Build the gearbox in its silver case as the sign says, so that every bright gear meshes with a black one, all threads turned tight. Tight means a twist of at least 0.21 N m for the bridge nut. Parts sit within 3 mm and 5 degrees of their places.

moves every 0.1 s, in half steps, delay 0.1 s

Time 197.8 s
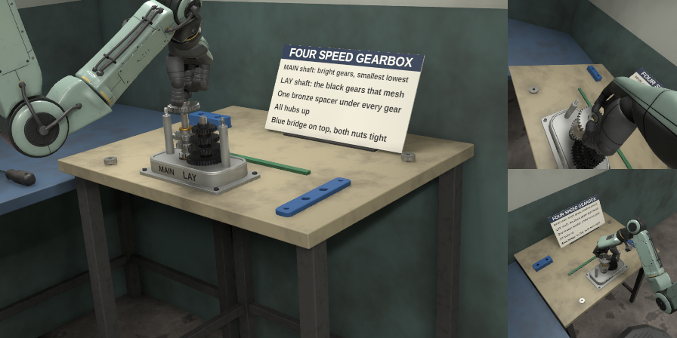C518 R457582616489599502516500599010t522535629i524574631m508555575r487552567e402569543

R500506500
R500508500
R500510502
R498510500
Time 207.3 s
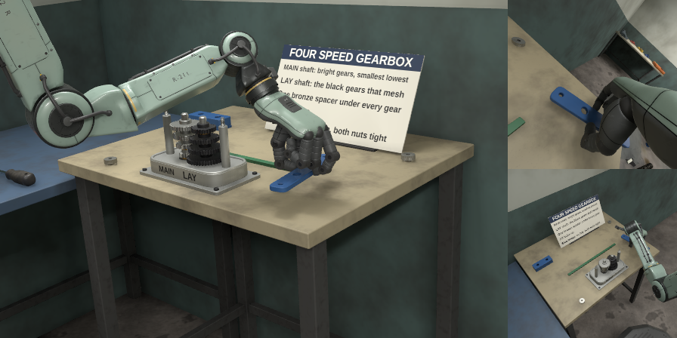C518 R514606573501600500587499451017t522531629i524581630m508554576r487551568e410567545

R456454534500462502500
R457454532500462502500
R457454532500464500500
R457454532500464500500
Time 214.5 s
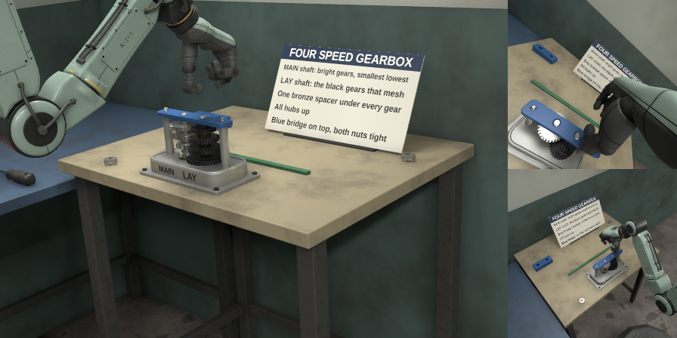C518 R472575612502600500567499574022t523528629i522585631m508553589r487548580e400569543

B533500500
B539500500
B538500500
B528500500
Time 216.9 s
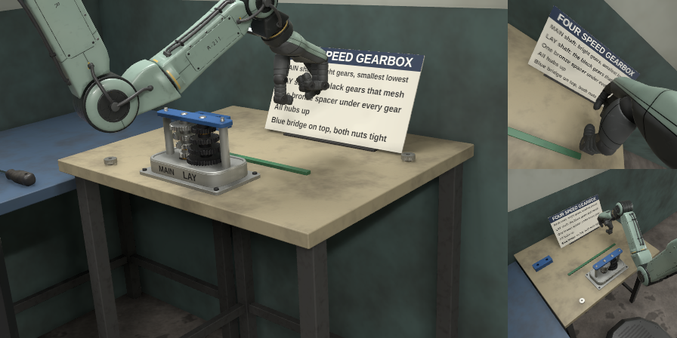C518 R521587621500600500577500564022t523528629i522585631m508553589r487548580e431565563

R602532486500514498500
R600532486500514498500
R600532484500512498500
R598534484500512498500
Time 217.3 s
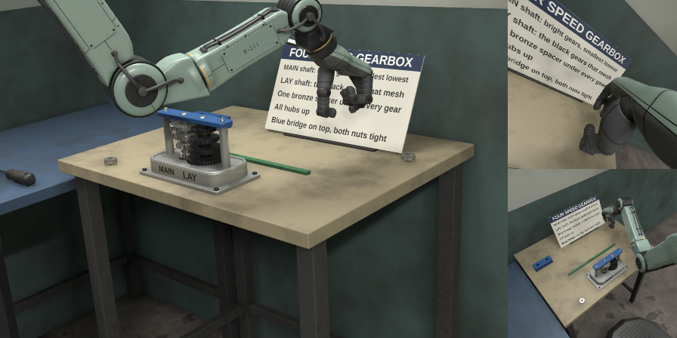C518 R546595617499600500584501555022t523528629i522585631m508553589r487548580e448557566

R594532485500512498500
R588530489500512496500
R573530491500508496500
R555532493500504498500
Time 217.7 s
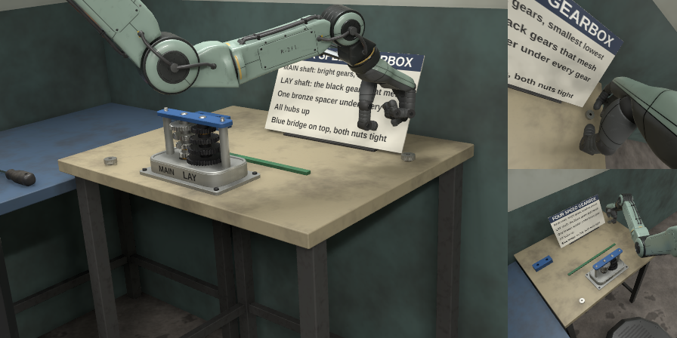C518 R566603614499600500588501548022t523528629i522585631m508553589r487548580e462547568

R537532496
R524530500500502496500
R512520501
hold
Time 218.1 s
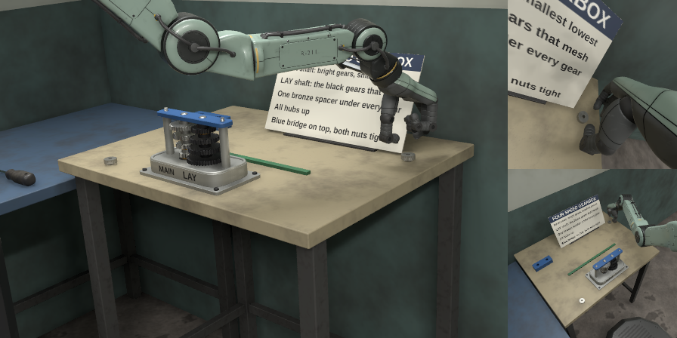C518 R574609613499600500589501546022t523528629i522585631m508553589r487548580e468543569

hold
R501512510500500500500
R502524518
R502532520
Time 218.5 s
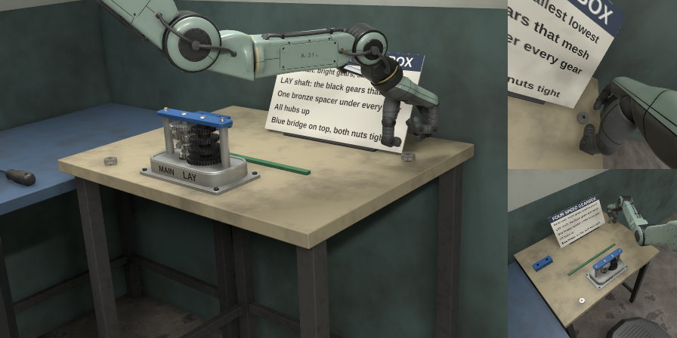C518 R574612614500600500589500546022t523528629i522585631m508553589r487548580e469541570

R503534514
R501528506
R500518502
R498510500
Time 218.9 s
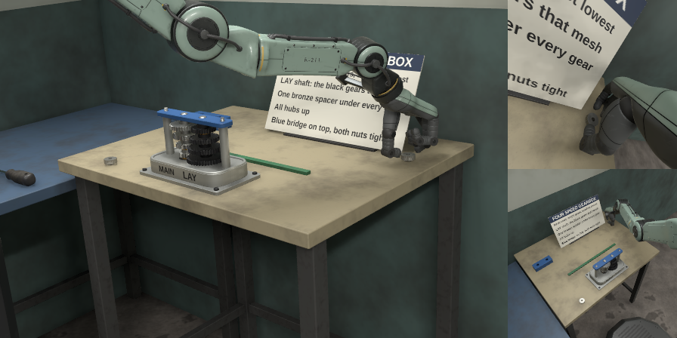C518 R575618617500600500589500546022t523528629i522585631m508553589r487548580e472538572

hold
hold
R500500500t500502500i500498500
Rt500505500i501495500
Rt500508500i501492500
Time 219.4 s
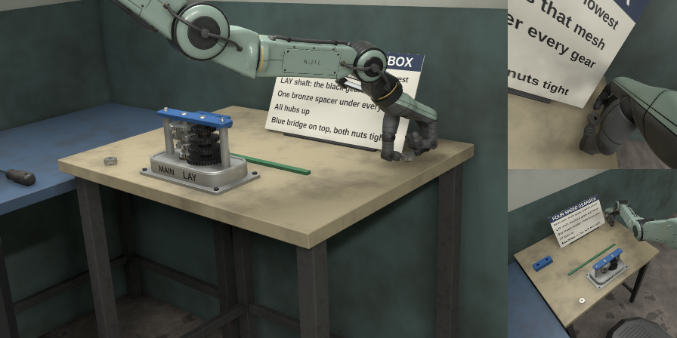C518 R574619617500600500589500546022t523528629i522585631m508553589r487548580e472538572

Rt500510500i501490500
Rt500508500i501495500
Rt500497499i500498499
Rt500502496i501492495m500500497r500501497
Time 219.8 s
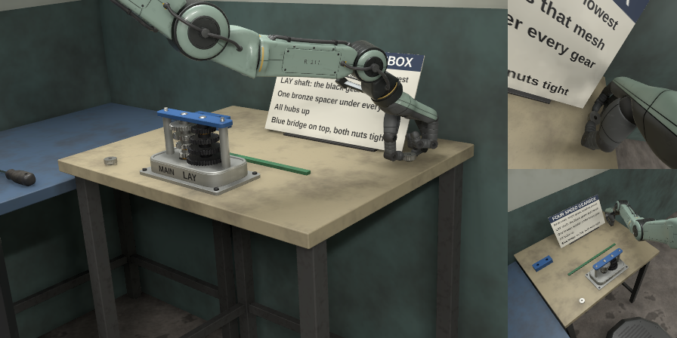C518 R575619617500600500589500546011t522535630i523578632m508553589r487548580e472538572

Rt501508494i502487493m500499496r500500496
Rt501512495i502488494m500500496
Rt501507497i502492496m500500496r500500497
Rt500503498i501495498m500500496r500500497
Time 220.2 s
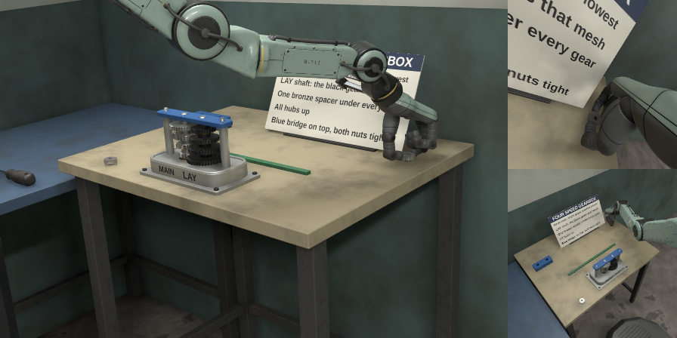C518 R574619617500600500589500546012t523533629i523577630m508552585r487548576e472538572

Rm500500496r500500497
Rm500500496r500501497
Rt499502498m500500496r500501497
hold
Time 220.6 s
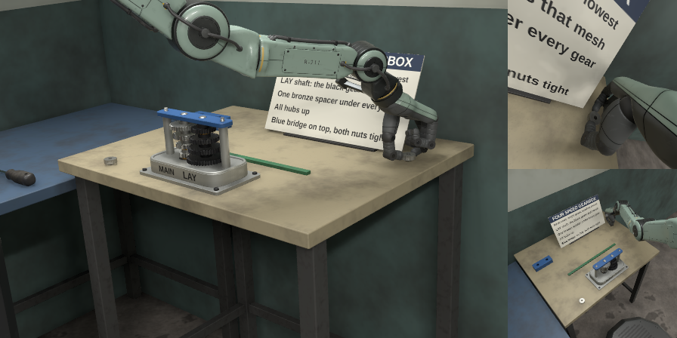C518 R574619617500600500589500546012t523534628i524577630m508553580r487549572e472538572

Rm500501497r500501497
R500498500
R500496500
R500490500r500502499
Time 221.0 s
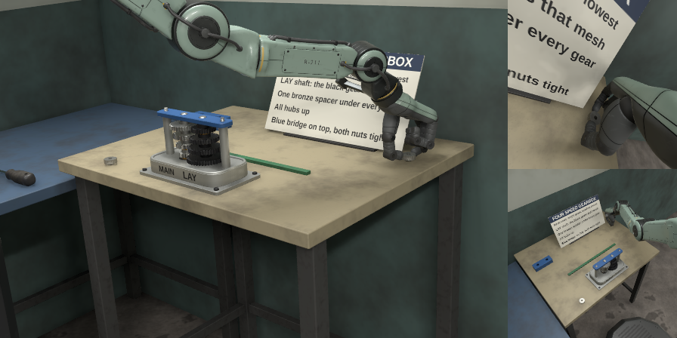C518 R575619617500600500589500546013t523534628i524577631m508554576r487550568e472538572

R498484500
R494474495
R491468491
R478470476t500503498i501493497
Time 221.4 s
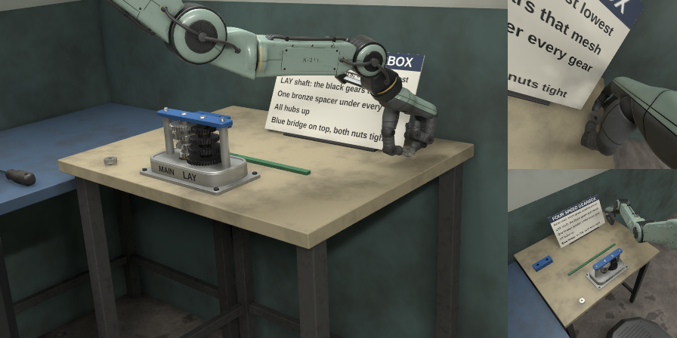C518 R574616616500600500589500546013t523534628i524577631m508554576r487552568e470540571

R462478460t500505498i501492496
R450482455500498500500t500507497i502490495
R439478464500494500500t500509496i502488494
R430476473500488502500t500510495i502487493
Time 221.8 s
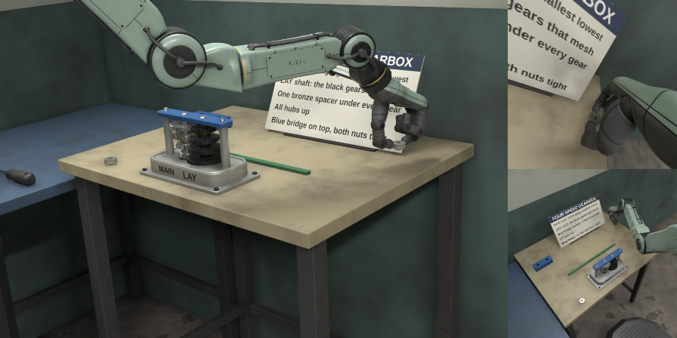C518 R567610609501600500588499547013t523534629i523577630m508554576r487552568e459550565

R421470486500482502500
R412464499500476502500t500514494i503484493
R407462507500474502500
R406460511500472502500
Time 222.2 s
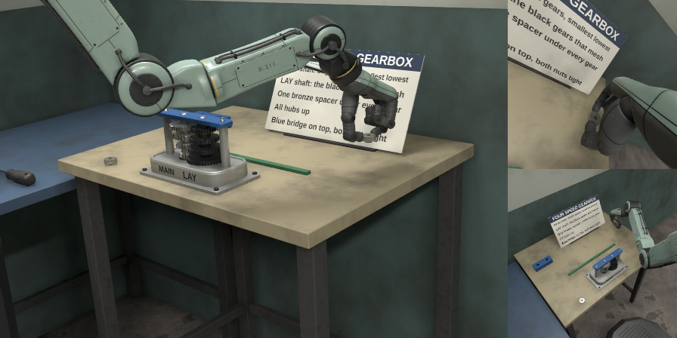C518 R549603606501600500582499558012t523534629i523577630m508554576r487552568e445559560

R406460511500472504500
R406460511500472504500
R407460509500472502500
R405460509500472502500
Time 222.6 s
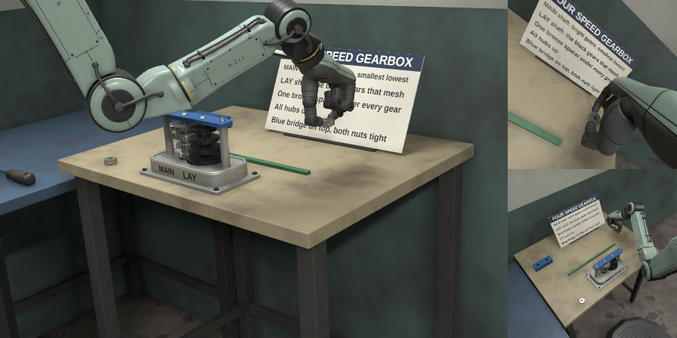C518 R526593608501600500566499575012t522534629i524577631m508554576r487552568e431566557

R404458511500472504500
R406458511500474504500
R411462509500474502500
R417466510500476502500
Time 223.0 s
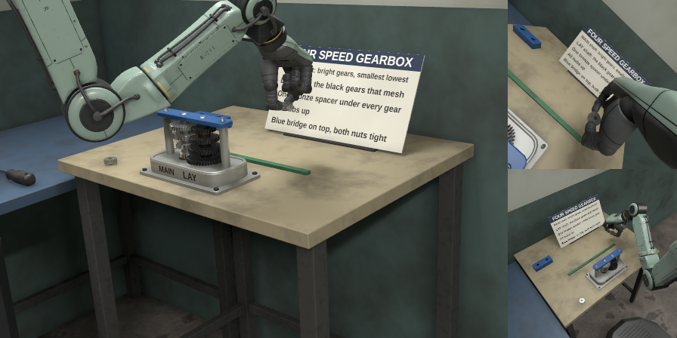C518 R505583610501600500550499587012t522534629i524577631m508554576r487552568e422568555

R437474508500480504500
R457484506500486504500
R480492502
R494498501500498502500
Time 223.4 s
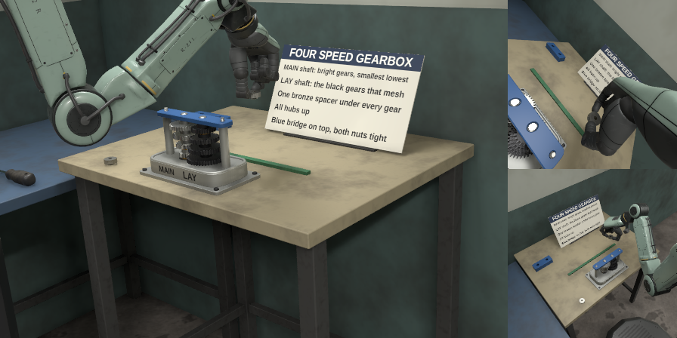C518 R492578612501600500539500592012t522534629i524577631m508554576r487552568e419569555

hold
hold
hold
B493500500
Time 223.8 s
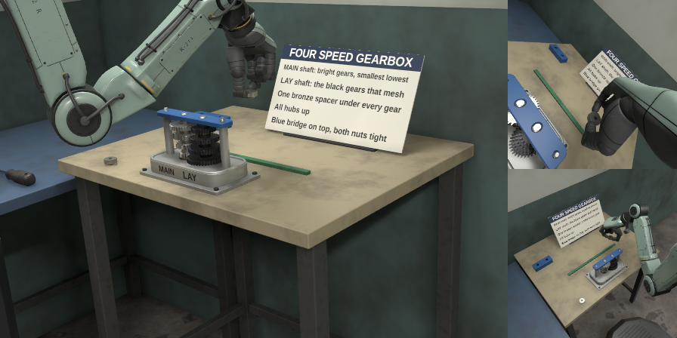C518 R492578612500600500538500592012t522534629i524577631m508554576r487552568e419569555

B480500500
B467500500
B461500500
Rt501513495 B463500500
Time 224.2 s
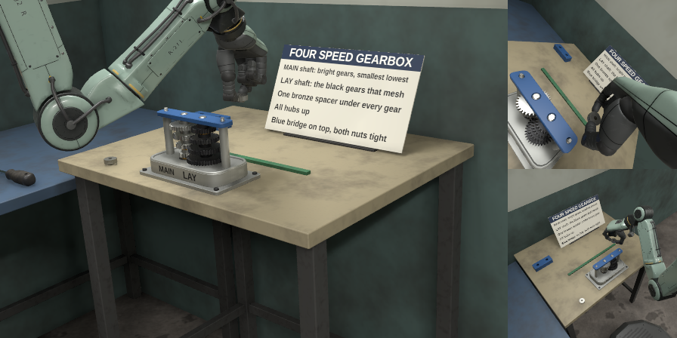C518 R485579605500600500538500592012t522534629i524577631m508554576r487552568e414569549

Rt501508497i502489495m500501499r500500499 B473500500
Rt500505497i501492496 B487500500
hold
hold
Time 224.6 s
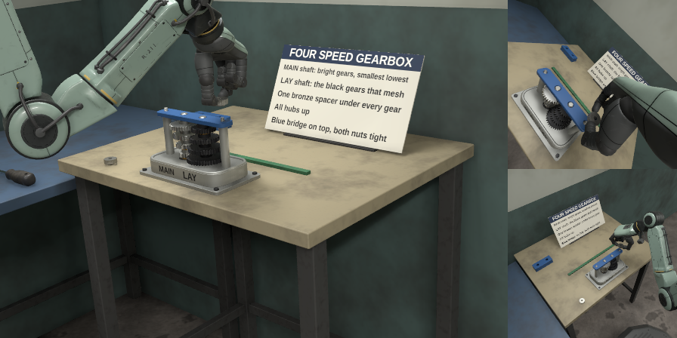C518 R478578597500600500539500592013t523534629i523577631m508555575r487552567e405569540

Rt500505498
hold
hold
hold
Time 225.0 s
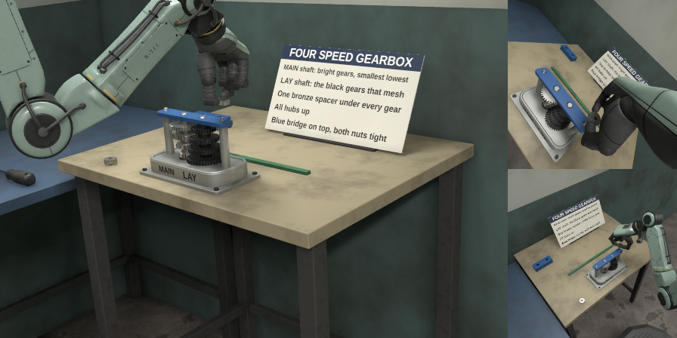C518 R478578597500600500538500592013t523534629i523577631m508555575r487552567e406569540

hold
hold
hold
hold
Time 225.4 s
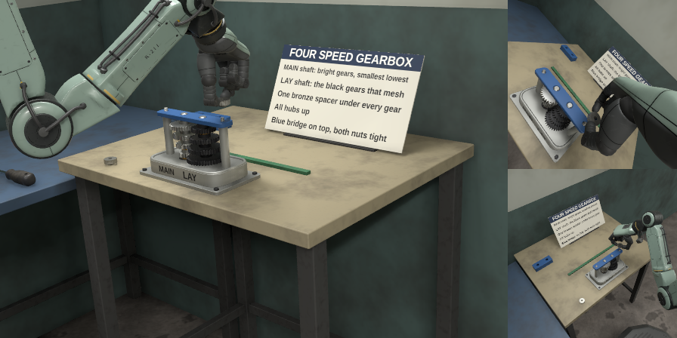C518 R479578598500600500538500592013t523534629i523577631m508555575r487552567e405569540

hold
hold
R500508500
R498516500
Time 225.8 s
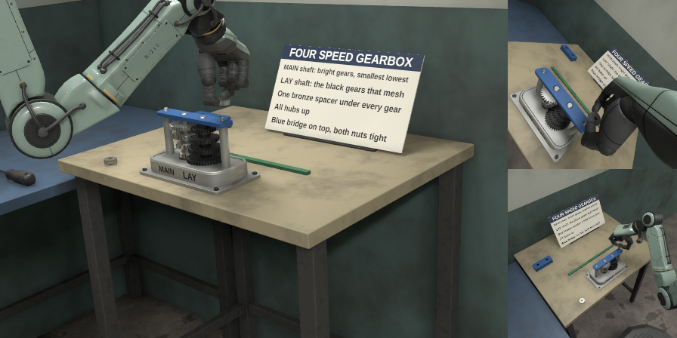C518 R479579598500600500539500592013t523534629i523577631m508555575r487552567e405569540

R496520500
R498520500
R500516500
R500512500
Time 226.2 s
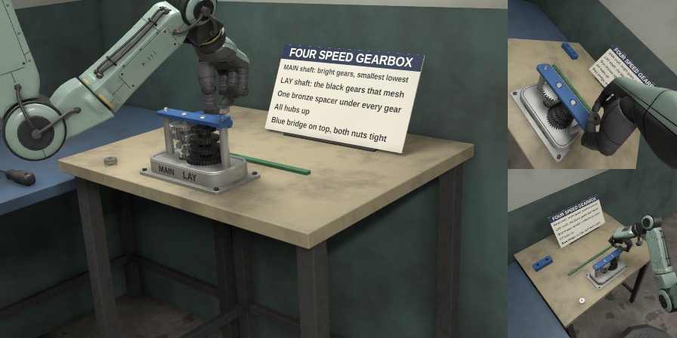C518 R478583598500600500538500592013t523534629i523577631m508555575r487552567e403569539

R500510500
R498508500500502500500
R500504500500516500500t500507497i502491496m500500501r500500501
R500504500500530500500t500508497i502490496
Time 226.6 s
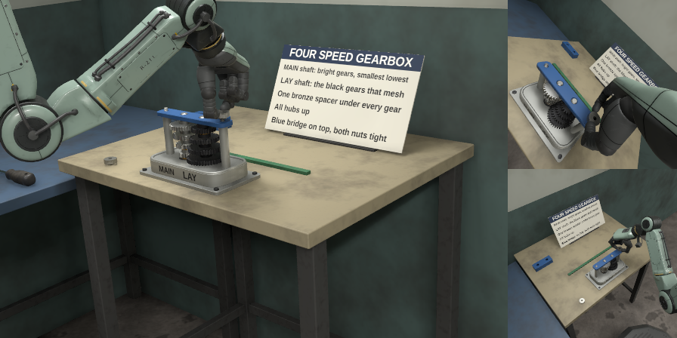C518 R478585598500600500541500591013t523533629i523576630m508555575r487552567e402569539

R500504500500538500500t500510496i502489495
R500504500500540500500t501511495i502488494
R500504500500538500500t501513495i502486494
R500504500500538500500t502514494i503485493
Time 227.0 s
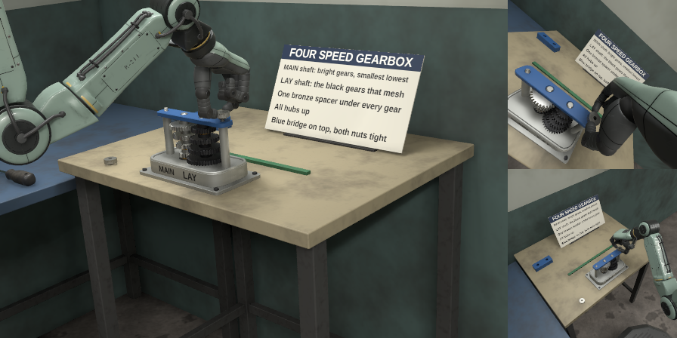C518 R478585598500600500564500577013t522533629i524576630m508555576r487552568e397570538

R500504500498538500500
R500504500498538500500i502485493
R500504500500538500500
R500502500500536500500
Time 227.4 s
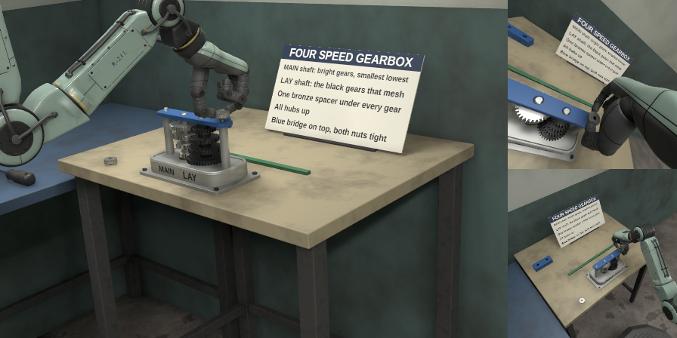C518 R479585598500600500585500552013t523533629i523576630m508555576r487552568e393570537

R500496500500524500500
R498492500
R498490500
hold
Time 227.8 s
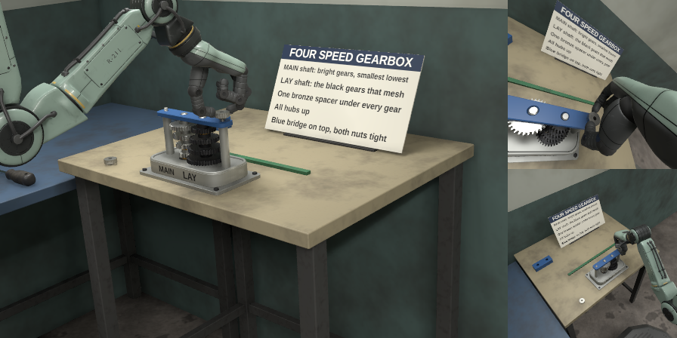C518 R479584598500600500590500543013t523534630i523576631m508555576r487552568e393570537

hold
hold
R498498498t500511496i502488494
R498500498500498500500t500504498i501496498
R498498498500490500500t500499500i500501500
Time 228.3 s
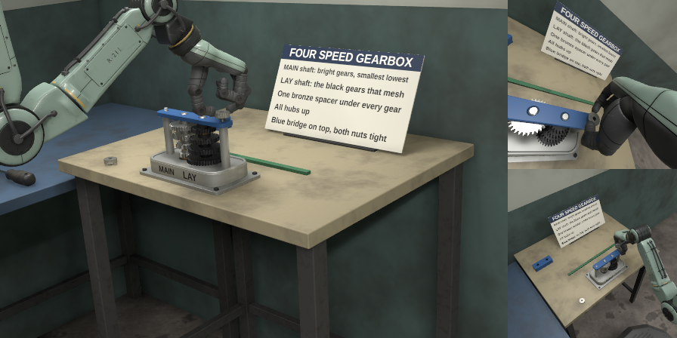C518 R478584598500600500590500543012t523534630i523576631m508555576r487552568e393570537

R498494498500480500500
R496492496500476500500t500498500i500501500
R494494495500476500500t500498500i500501500
R494494495500476500500t500496500i500502499
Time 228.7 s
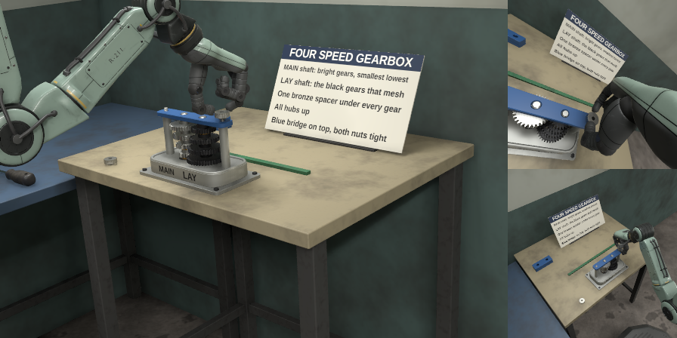C518 R478583597500600500584500554015t523533629i523578632m508555576r487552568e393570537

R494494495500476502500t500494500i499507498m500499504r500498503
R495492493500478502500t499492500i499510498m500498508r500497507
R497492494500478500500t498491504i498510501m500498509r500497508
R499496494500476500500t495490510i498508507m500500507r500499507
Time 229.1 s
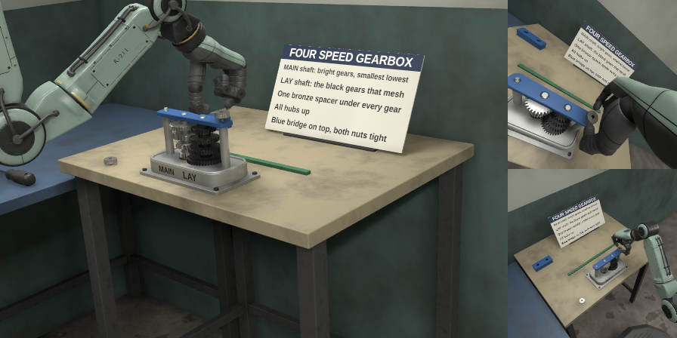C518 R477581596500600500572500570027t522525629i522588630m508553582r487549573e395570537

R499500494500476500500t496490514i498507512m500500505r500500505
R499500494500476500500t499491514i499509516r500500503
R497500494500476500500t503494509i500504511m499500502
R499500492500478500500t502498504i500502505
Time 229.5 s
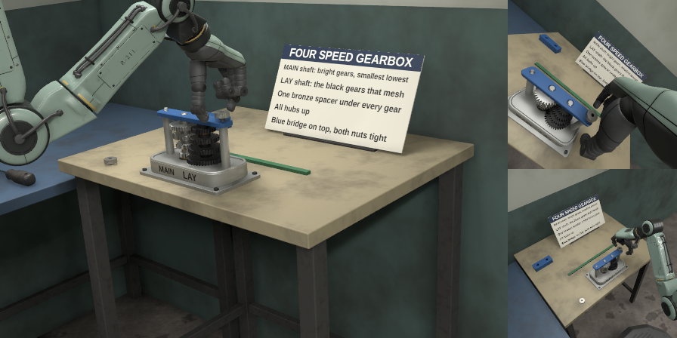C518 R476581595500600500559500581044t519513645i520599645m508552588r487549579e396570537

R501500492500478502500t502500501i500501501m500500501
R501500492500476502500
R503500488500478500500
R513500467500488500500t498500500
